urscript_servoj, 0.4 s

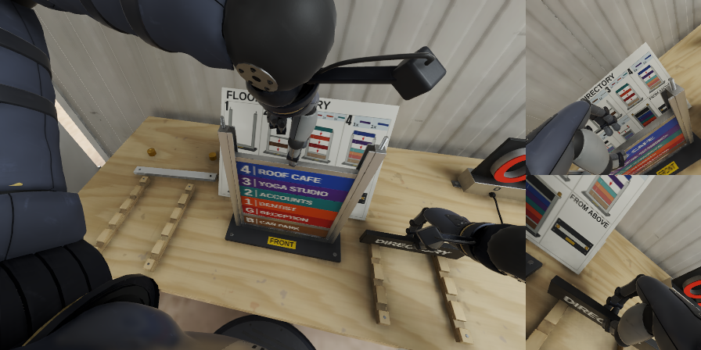R joints 87 66 -104 133 43 -61 69, 453 -211 63, 0 0 -100, 98 19 0, 6, tips 16 34 124, 25 55 126, 9 55 124, -9 34 65, -21 40 53. L joints 131 34 -94 132 92 -90 105, 385 83 297, -1 -1 -100, -99 -15 1, 30, tips 15 -24 124, 24 -69 125, 6 -69 125, -10 -40 66, -21 -39 60. Torso joints 576. Base. Head 23 50. Camera 122 30 543, 59 25 -76, 39 -92 0
servoj([1.5212, 1.1542, -1.8168, 2.3150, 0.7459, -1.0671, 1.2074]) # right
rq_move(239) # right
set_thumb([0.016, 0.034, 0.124]) # right
set_index([0.025, 0.055, 0.126]) # right
set_middle([0.009, 0.055, 0.124]) # right
set_ring([-0.009, 0.034, 0.065]) # right
set_little([-0.021, 0.040, 0.053]) # right
servoj([2.2915, 0.6014, -1.6492, 2.3070, 1.6124, -1.5758, 1.8274]) # left
rq_move(176) # left
set_thumb([0.015, -0.024, 0.124]) # left
set_index([0.024, -0.069, 0.125]) # left
set_middle([0.006, -0.069, 0.125]) # left
set_ring([-0.010, -0.040, 0.066]) # left
set_little([-0.021, -0.039, 0.060]) # left
set_torso([0.576])
set_base([0.000, 0.000, 0.0000])
set_head([0.4017, 0.8682])

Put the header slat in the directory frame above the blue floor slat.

servoj([1.6262, 1.1657, -1.7291, 2.3521, 0.8999, -1.1472, 1.1535]) # right
rq_move(255) # right
set_thumb([0.019, 0.067, 0.108]) # right
set_index([0.021, 0.041, 0.119]) # right
set_middle([0.005, 0.040, 0.116]) # right
set_ring([-0.009, 0.034, 0.064]) # right
set_little([-0.021, 0.040, 0.052]) # right
servoj([2.3022, 0.8153, -1.6716, 2.3202, 1.4549, -1.5600, 1.6667]) # left
rq_move(158) # left
set_thumb([0.015, -0.021, 0.124]) # left
set_index([0.024, -0.073, 0.125]) # left
set_middle([0.006, -0.073, 0.125]) # left
set_ring([-0.010, -0.039, 0.066]) # left
set_little([-0.021, -0.038, 0.059]) # left
set_torso([0.577])
set_base([0.000, 0.000, -0.0003])
